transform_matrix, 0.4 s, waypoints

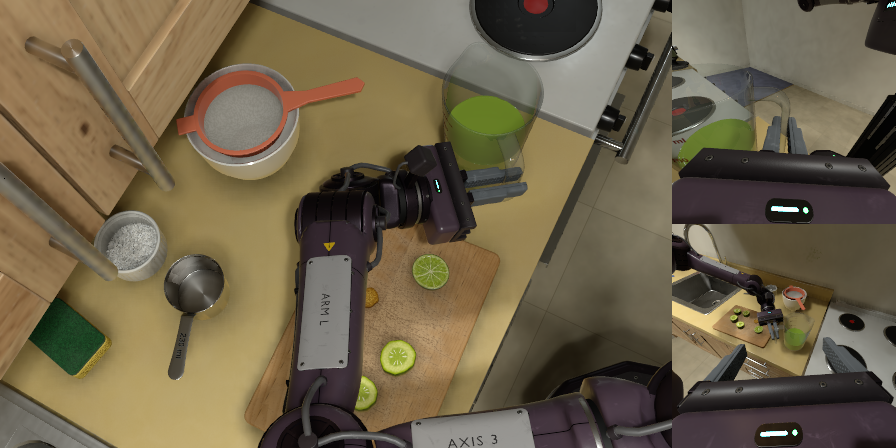R 367 10 365, 31 81 -50, 95 -29 11, 110. L 411 218 116, -6 -96 -26, -100 7 -4, 9. Camera 71 465 1011, 37 -3 -93, -29 -95 -9
right matrix: 0.054 0.950 0.307 0.367 0.513 -0.290 0.808 0.010 0.857 0.114 -0.503 0.365; gripper: 0.110
left matrix: -0.056 -0.997 -0.056 0.411 -0.255 0.068 -0.964 0.218 0.965 -0.039 -0.258 0.116; gripper: 0.009

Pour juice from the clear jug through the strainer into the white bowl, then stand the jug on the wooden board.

right matrix: 0.053 0.950 0.307 0.367 0.512 -0.290 0.808 0.010 0.857 0.114 -0.502 0.365
left matrix: -0.053 -0.998 0.026 0.430 -0.259 -0.011 -0.966 0.222 0.964 -0.057 -0.258 0.163; gripper: 0.000
